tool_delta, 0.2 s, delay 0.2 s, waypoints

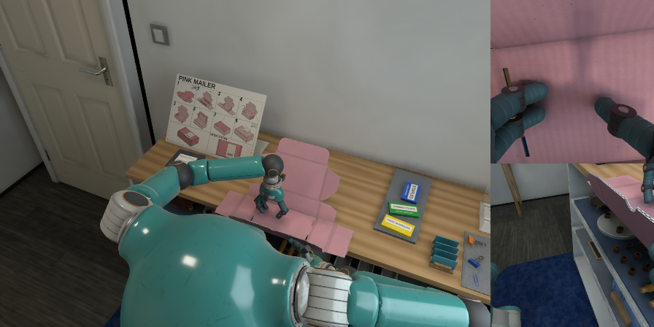R 97 1027 737, -72 39 58, 63 0 78, 126, tips 0 -75 145, 12 74 147, -12 77 145. L 81 1051 956, 2 100 7, 82 2 -58, 42, tips 0 28 144, 12 -29 147, -12 -32 146. Base. Camera 1890, -1 65 76, 100 1 0

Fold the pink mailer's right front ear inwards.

R474514440517491514500t500500500i500501500m500497502 L499499512500499501500t500501501i500500500m500502501 B500500500
